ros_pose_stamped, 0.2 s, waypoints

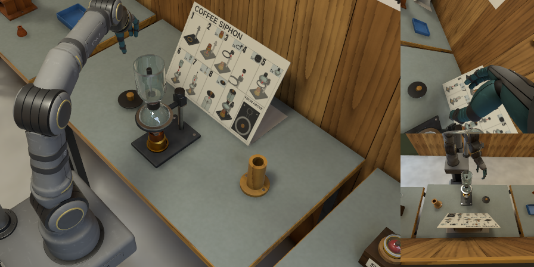R 459 258 362, 5 3 -100, 84 54 6, 56, tips 12 5 104, 18 74 105, 3 74 105. Base. Camera -95 -635 1178, 44 48 -76, 74 -68 0
pose: {position: {x: 0.4586, y: 0.2577, z: 0.3625}, orientation: {x: 0.480, y: 0.877, z: 0.025, w: 0.016}}
gripper: {position: 0.0562}
thumb: {thumb_x: 0.0122, thumb_y: 0.0052, thumb_z: 0.1041}
index: {index_x: 0.0177, index_y: 0.0740, index_z: 0.1050}
middle: {middle_x: 0.0034, middle_y: 0.0741, middle_z: 0.1051}
base: {forward: 0.0000, left: 0.0000, turn_left: 0.000}

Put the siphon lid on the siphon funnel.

pose: {position: {x: 0.4734, y: 0.3031, z: 0.3052}, orientation: {x: 0.494, y: 0.869, z: 0.025, w: 0.016}}
gripper: {position: 0.0566}
thumb: {thumb_x: 0.0122, thumb_y: 0.0055, thumb_z: 0.1041}
index: {index_x: 0.0176, index_y: 0.0744, index_z: 0.1050}
middle: {middle_x: 0.0035, middle_y: 0.0745, middle_z: 0.1051}
base: {forward: -0.0002, left: 0.0000, turn_left: 0.000}
